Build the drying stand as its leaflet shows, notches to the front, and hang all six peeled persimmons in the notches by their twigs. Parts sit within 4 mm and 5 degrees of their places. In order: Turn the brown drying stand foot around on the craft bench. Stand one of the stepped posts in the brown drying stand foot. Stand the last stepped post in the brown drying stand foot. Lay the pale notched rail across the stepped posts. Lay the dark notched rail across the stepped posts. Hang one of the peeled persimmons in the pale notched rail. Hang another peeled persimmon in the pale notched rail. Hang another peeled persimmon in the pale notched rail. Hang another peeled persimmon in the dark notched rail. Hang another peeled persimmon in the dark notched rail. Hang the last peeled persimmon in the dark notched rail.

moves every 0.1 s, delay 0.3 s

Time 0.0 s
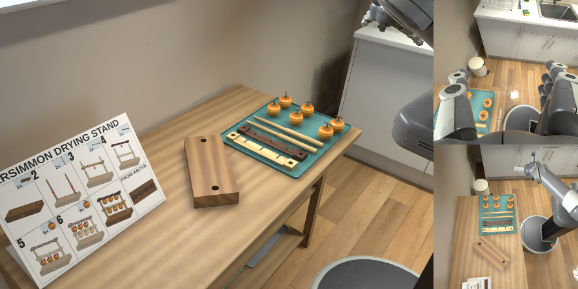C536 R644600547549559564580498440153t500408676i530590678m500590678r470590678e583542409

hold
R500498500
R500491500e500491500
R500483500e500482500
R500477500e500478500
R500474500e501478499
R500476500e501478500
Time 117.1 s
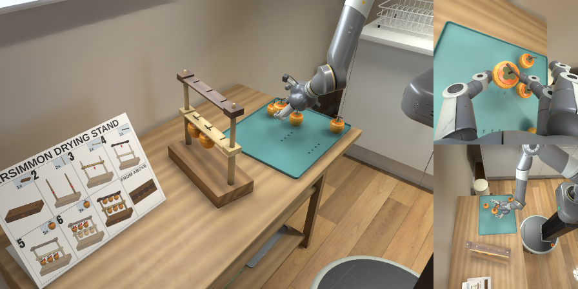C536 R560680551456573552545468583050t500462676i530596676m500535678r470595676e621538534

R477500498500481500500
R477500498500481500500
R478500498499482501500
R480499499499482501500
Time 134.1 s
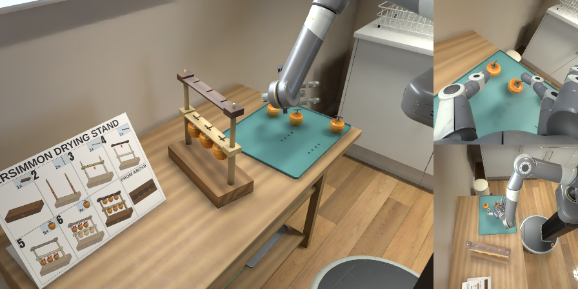C536 R569674560525547585597481483065t500455675i530625657m500543678r470622659e597557525

R510523499501505498500
R506522502e498522500
R503521503500501500500
R502519505
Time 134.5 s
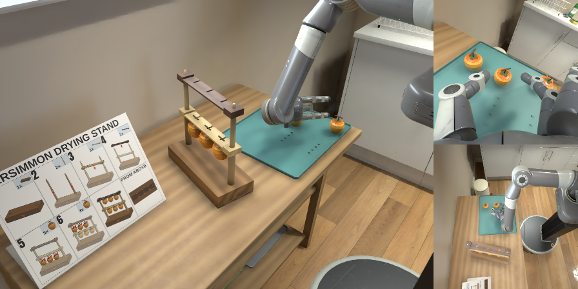C536 R577685558540543581591477467065t500455675i530625657m500543678r470622659e591569522

R502517504
R502510502
hold
hold
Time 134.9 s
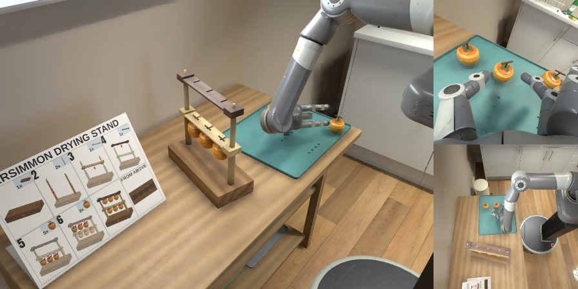C536 R578694559541542581591477466065t500455675i530625657m500543678r470622659e591577521

hold
hold
R502506505e504507503
R504512510e506512504
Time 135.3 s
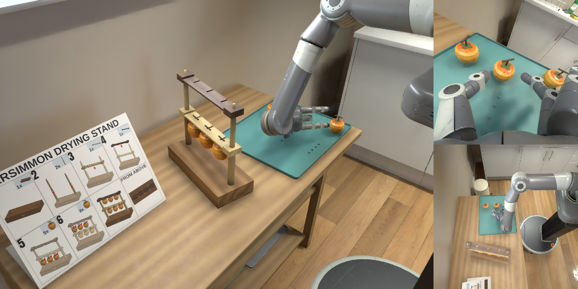C536 R579694559541543581591477466065t500455675i530625657m500543678r470622659e591577522

R505513511e508512505
R504511509499499499500e505510503
R503509508e505508503
R503508506
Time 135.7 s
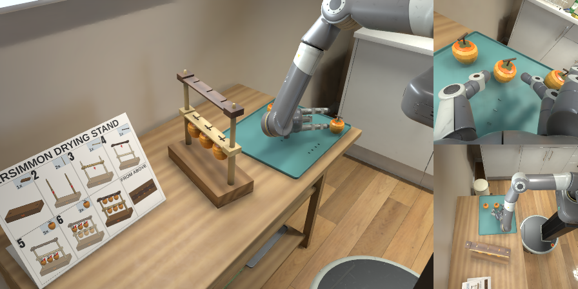C536 R580698563541542581591477466065t500455675i530625657m500543678r470622659e594581523

R502505504500500501500
hold
hold
Rt500504500m500496500r500502498
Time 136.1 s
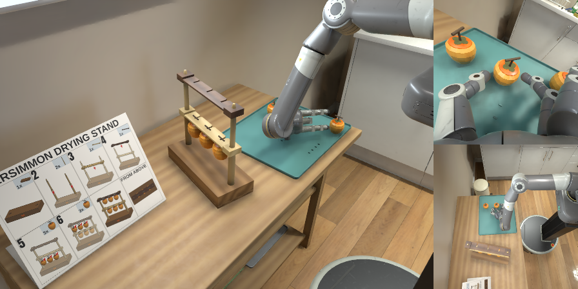C536 R581702566541543581591476466065t500455675i530625657m500543678r470622659e595584524

Rt500505500m500495500
Rm500495500
Rt500505500m500495500
Rt500505500m500495500
Rm500495500
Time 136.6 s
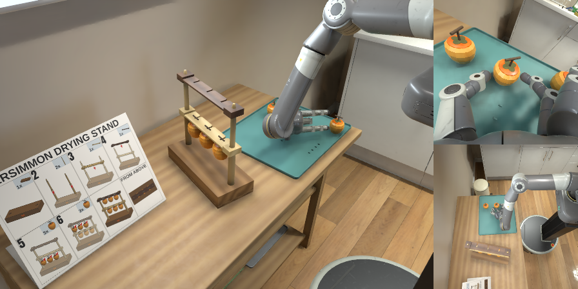C536 R581702565541543581591476467058t500459676i530625657m500539678r470622660e595584524

Rt500505500m500501500
Rt500501500
Rt500502500i500499501m500495499
Rt500504499i500496503m500489498r500499500
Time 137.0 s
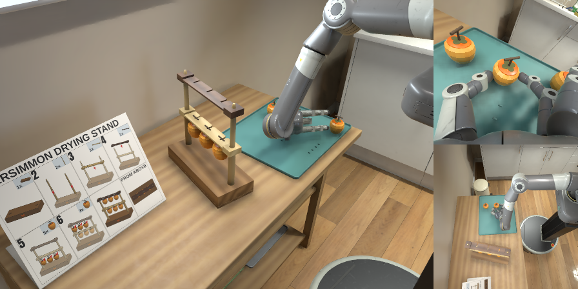C536 R581702565541543581591476467051t500462676i530625657m500536678r470621660e595584524

Rt500507498i500492507m500486497r500495504
Ri500492506r500492506
Rt500508498i500492506r500494505
Ri500492506r500496503
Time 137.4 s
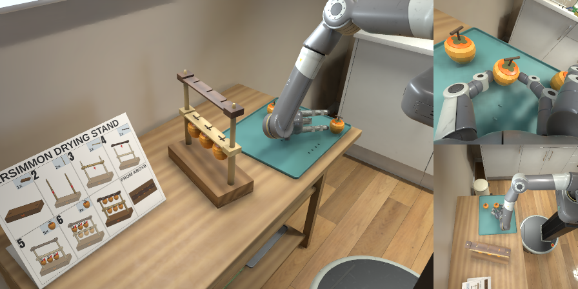C536 R581702565541543581591476467048t500464676i530621660m500535678r470617664e595584524

Ri500492505r500499501
R500498500i500492505r500498501
R500488500i500492505
R500476500500499500500i500492505r500499501
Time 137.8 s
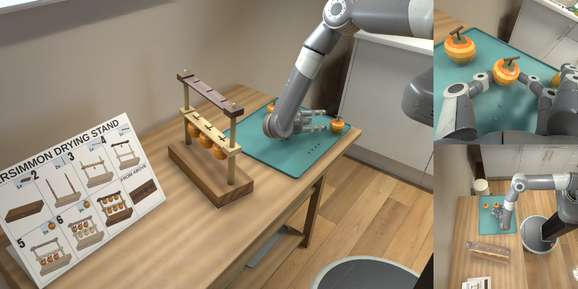C536 R581702565541543581591476467048t500464675i530611668m500534678r470610669e595584524

R496464502500496500500i500492504r500496502e502467505
R492459503501493500500
R487466506501488500500e505469504
R483478506501484499500i500496502r500496502e509480506
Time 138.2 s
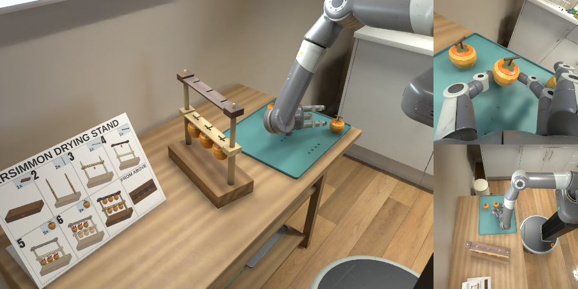C536 R580692566538543582592476470048t500464675i530601674m500534678r470607671e596575525

R481485506501483500500r500495502e507485504
R480486505501482500500e506485503
R479485502501481500500r500496502
R478486499501482500500r500495502
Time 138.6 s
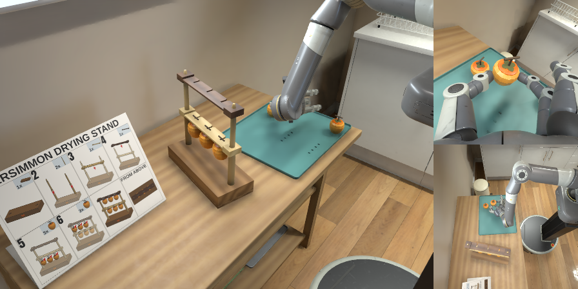C536 R572680569516542589597477493048t500464675i530595676m500534678r470600674e599563527

R476486497501482500500
R474486496500482501500
R474486494500482501500e509485503
R474485493501482500500
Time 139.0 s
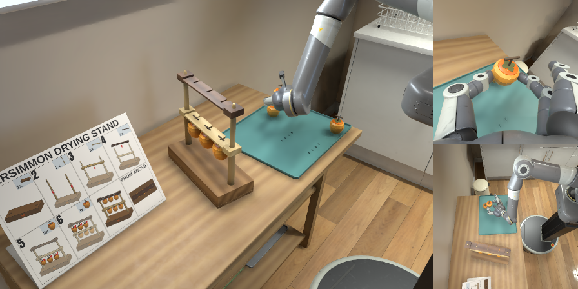C536 R560674568491541591595476520048t500464675i530595677m500534678r470595676e600556528

R474485490501481500500
R472485488500481501500
R472486486500482501500
R473486485500482501500
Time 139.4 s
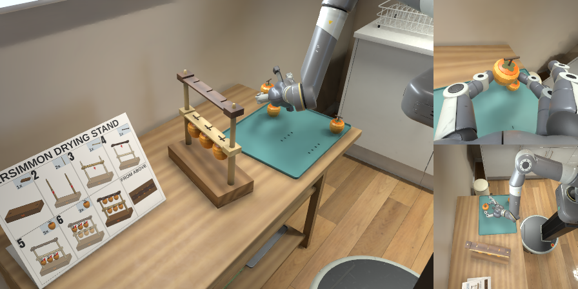C536 R548668564466540585586476546048t500464675i530595677m500534678r470594676e603550528

R473486483500481501500
R473485481500481501500
R473485480500482501500
R474486479500482501500
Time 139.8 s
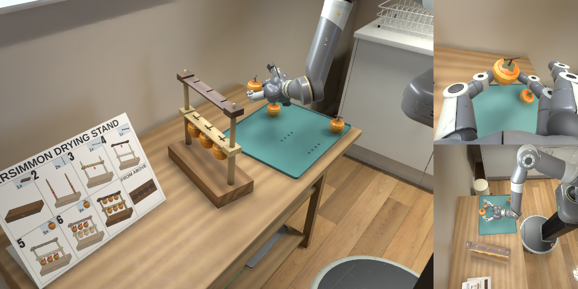C536 R537662558446540574573477565048t500464675i530595677m500534678r470594676e604543526

R475486477500481500500
R476485477500481500500
R478485476500482501500
R479485476500482501500
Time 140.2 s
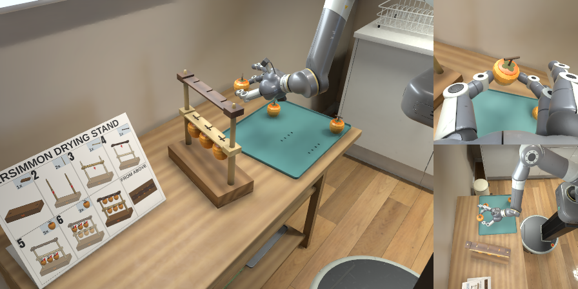C536 R523655546426539554549477584048t500464675i530595677m500534678r470594676e604536524

R479486475499482501500
R480485475499481501500
R482485475500481501500e502488495
R483485475500482501500
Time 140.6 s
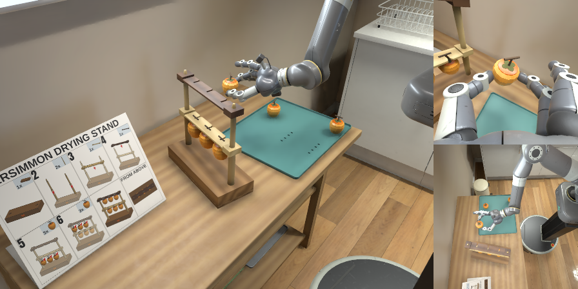C536 R515649536415538535528477593048t500464675i530595677m500534678r470594676e606530522

R483487474499483501500
R483488476499485500500
R482492479500489500500
R480496481500494501500
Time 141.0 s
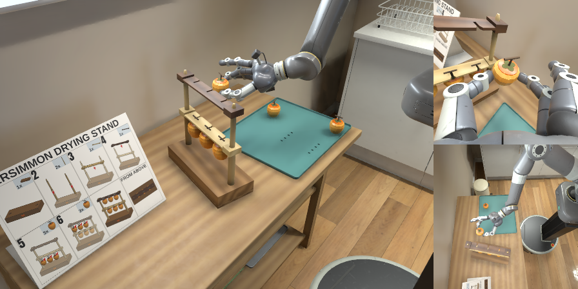C536 R506643523408537508499477597048t500464675i530595677m500534678r470594676e606526520

R480499484499497501500
R484500489
R492500494500500500500
hold
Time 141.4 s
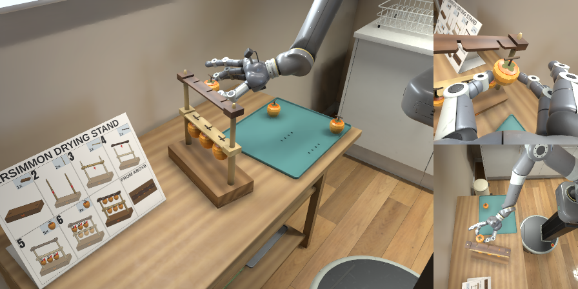C536 R497641515407537500491478597048t500464675i530595677m500534678r470594676e603526518

R500499500
hold
hold
hold
R494499498
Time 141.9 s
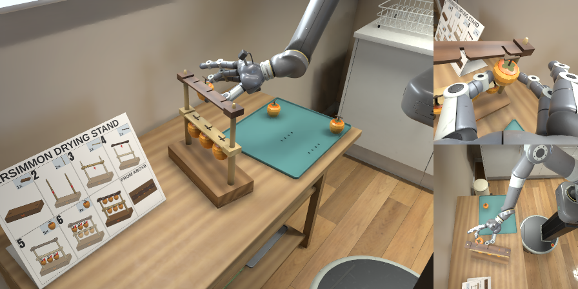C536 R496641514407537500491478597048t500464675i530595677m500534678r470594676e602526517

R489499495e492500493
R488499493
R489499492
R490499493
R490500494
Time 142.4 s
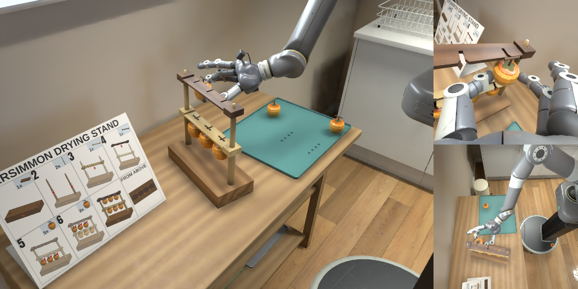C536 R492641512407537500491478597048t500464675i530595677m500534678r470594676e599527515

R492502495
R495504496
hold
hold
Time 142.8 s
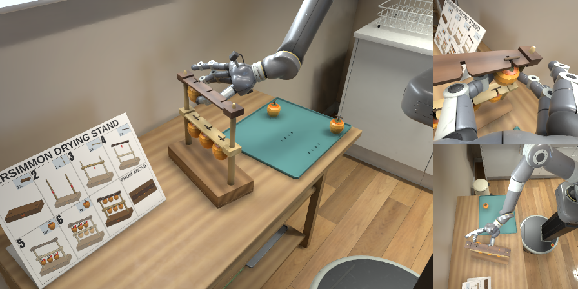C536 R488641509407537500491477597048t500464675i530595677m500534678r470594676e597528513

hold
hold
Rt500506499m500491498
Rt500502500m500497500
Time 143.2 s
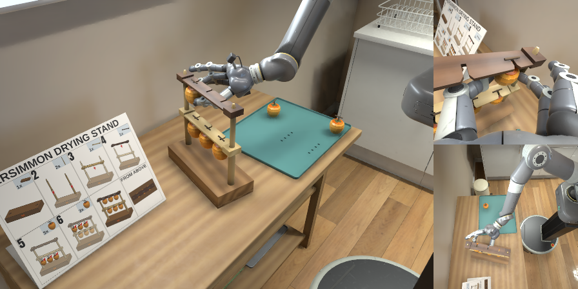C536 R487642509407537500491478597048t500464675i530595677m500535678r470594676e596529513

Rt500499500m500501500
Rt500498500m500502500
Rt500496500m500503500
Rt500495500m500504500
Rt500494500i500515492m500505500r500514493
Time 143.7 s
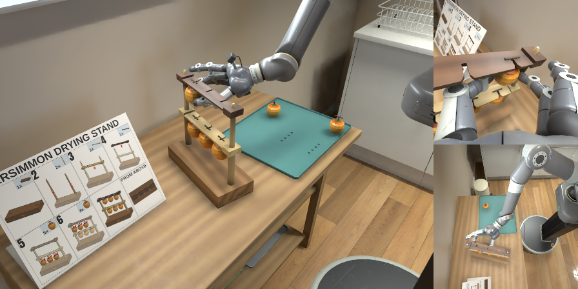C536 R488642509407537500491478597051t500463675i530595677m500537678r470594676e596529513

Ri500519490r500520489
Ri500518489r500522486
Ri500514490r500516489
R502500500i500510492r500512491
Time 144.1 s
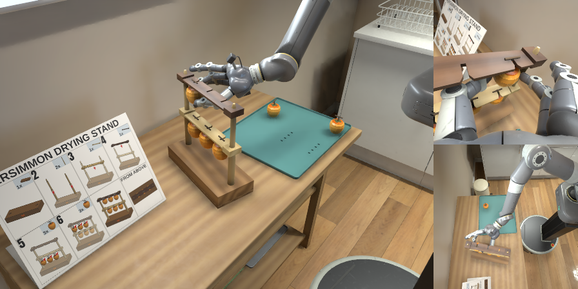C536 R488642509407537500491478597061t500457675i530610669m500541678r470609669e596529513

R512500500i500509492
R523499501i500506495r500503497
R535499508500501500500
R541500516500503500500t500498500m500502500r500501499e519491510
